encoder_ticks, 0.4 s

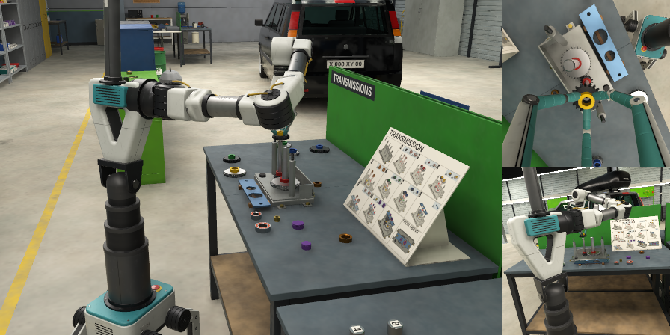R joints 90 98 -60 111 -80 112 125, 331 -476 213, 0 0 -100, 34 94 0, 23, tips 0 -17 198, 15 10 198, -15 10 198. Torso joints 282. Base. Camera -1267 -1204 665, 84 45 -32, 47 -88 0
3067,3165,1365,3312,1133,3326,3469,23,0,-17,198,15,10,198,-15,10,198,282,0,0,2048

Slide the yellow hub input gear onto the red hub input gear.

3023,3203,1303,3346,1112,3221,3424,8,0,3,190,-14,-7,184,14,-7,184,282,0,0,2048
